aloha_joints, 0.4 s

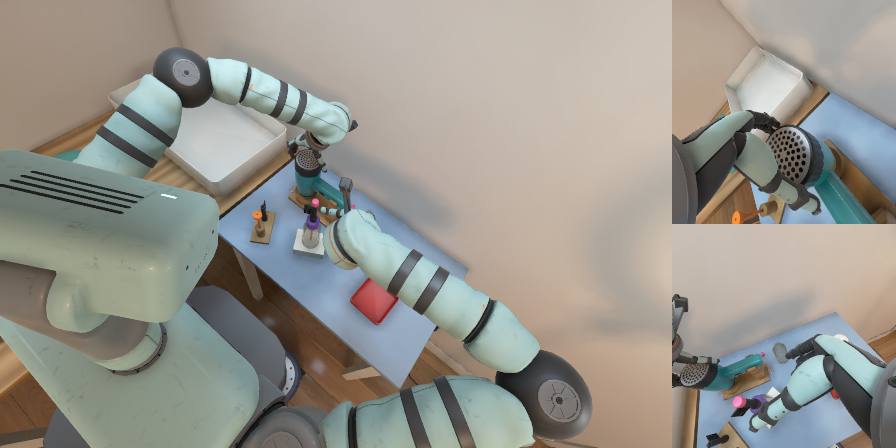R joints 110 65 -79 134 -132 82 -40, 440 -43 291, 20 73 -65, 69 -57 -43, 60, tips 13 -10 103, 13 87 104, 5 37 63. L joints 120 37 -118 76 142 -102 173, 568 156 185, 0 -17 -99, 0 -99 17, 81, tips 13 15 101, 18 -98 99, 3 -93 103. Torso joints 230. Base. Camera 128 -180 835, 45 21 -87, 61 -78 13
[2.102, 0.647, -2.066, 1.321, 2.474, -1.786, 3.014, 1.00, 0.013, 0.015, 0.101, 0.018, -0.098, 0.099, 0.003, -0.093, 0.103, 1.926, 1.139, -1.387, 2.332, -2.302, 1.432, -0.695, 0.74, 0.013, -0.010, 0.103, 0.013, 0.087, 0.104, 0.005, 0.037, 0.063, 0.230, 0.000, 0.000, 0.000]

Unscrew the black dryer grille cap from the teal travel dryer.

[2.067, 0.755, -1.963, 1.485, 2.191, -1.678, 2.705, 1.00, 0.013, 0.014, 0.101, 0.018, -0.093, 0.102, 0.003, -0.093, 0.103, 1.927, 1.138, -1.388, 2.332, -2.303, 1.432, -0.694, 0.75, 0.013, -0.010, 0.103, 0.012, 0.089, 0.104, 0.005, 0.037, 0.063, 0.230, 0.000, 0.000, 0.000]
